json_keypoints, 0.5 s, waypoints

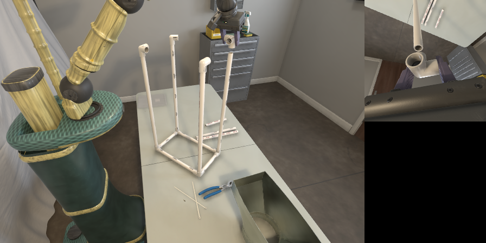R 702 39 683, 35 28 -89, -63 78 0, 46. Camera 319 -742 919, 16 77 -61, 97 -22 -3
{"arm": {"points": [659.7, 4.8, 790.7, 722.3, 12.8, 683.4, 680.8, 64.3, 683.4]}}

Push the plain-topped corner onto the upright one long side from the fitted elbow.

{"arm": {"points": [656.8, 2.3, 773.5, 716.6, 14.1, 666.4, 681.7, 58.1, 666.5]}}
